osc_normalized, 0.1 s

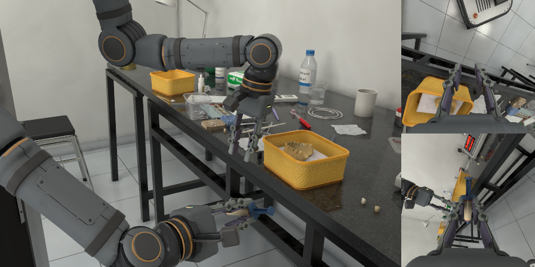R 444 47 64, 46 88 -13, 28 -28 -92, 16. L 388 270 86, -17 0 -98, -93 34 16, 30. Camera 566 -538 440, -30 88 -36, 95 32 -1

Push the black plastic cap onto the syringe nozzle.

[0.029, -0.007, 0.004, 0.044, 0.090, -0.036, 1.00, -0.008, 0.070, 0.012, 0.056, -0.065, -0.066, 0.43]
